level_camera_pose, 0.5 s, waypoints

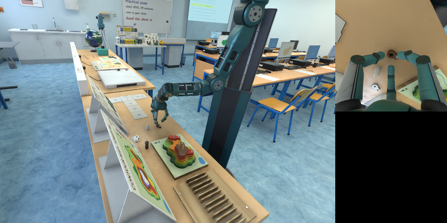R -22 562 886, 0 100 0, 68 0 -73, 35, tips 0 -26 152, 23 13 152, -22 13 152. Base. Camera 1407, 3 49 87, 100 -7 0
R495640471500600500568500427035t500500500i500500500m500500500 B500500500

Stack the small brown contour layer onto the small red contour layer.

R495648471500600500568500426025t500505498i493496497m507496497 B500500499
